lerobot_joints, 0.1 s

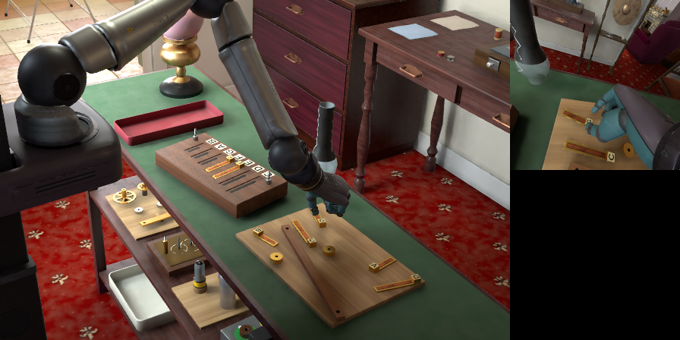R joints -5 75 -40 98 -47 -49 84, 575 -154 55, 10 29 -95, 94 -34 0, 11, tips 15 29 124, 15 65 126, 6 44 74, -10 40 66, -21 39 59. Torso joints 814. Base. Camera -311 -1161 940, 49 71 -51, 83 -56 2
{"j1.pos": -5.0, "j2.pos": 75.1, "j3.pos": -39.6, "j4.pos": 97.6, "j5.pos": -46.6, "j6.pos": -49.2, "j7.pos": 83.9, "grip.pos": 11, "thumb_x.pos": 14.7, "thumb_y.pos": 28.8, "thumb_z.pos": 124.2, "index_x.pos": 15.2, "index_y.pos": 65.2, "index_z.pos": 125.6, "middle_x.pos": 6.3, "middle_y.pos": 43.8, "middle_z.pos": 74.0, "ring_x.pos": -9.8, "ring_y.pos": 40.0, "ring_z.pos": 66.1, "little_x.pos": -21.0, "little_y.pos": 38.5, "little_z.pos": 59.2, "t1.pos": 813.6, "forward.pos": 0.0, "left.pos": 0.0, "turn_left.pos": 0.0}

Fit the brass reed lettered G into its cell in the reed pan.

{"j1.pos": -4.6, "j2.pos": 77.2, "j3.pos": -38.6, "j4.pos": 97.0, "j5.pos": -43.5, "j6.pos": -49.8, "j7.pos": 82.0, "grip.pos": 11, "thumb_x.pos": 14.8, "thumb_y.pos": 28.6, "thumb_z.pos": 124.2, "index_x.pos": 14.9, "index_y.pos": 65.0, "index_z.pos": 125.6, "middle_x.pos": 6.4, "middle_y.pos": 43.5, "middle_z.pos": 73.7, "ring_x.pos": -9.9, "ring_y.pos": 40.0, "ring_z.pos": 65.9, "little_x.pos": -20.6, "little_y.pos": 38.6, "little_z.pos": 59.2, "t1.pos": 813.6, "forward.pos": -0.1, "left.pos": 0.1, "turn_left.pos": 0.0}
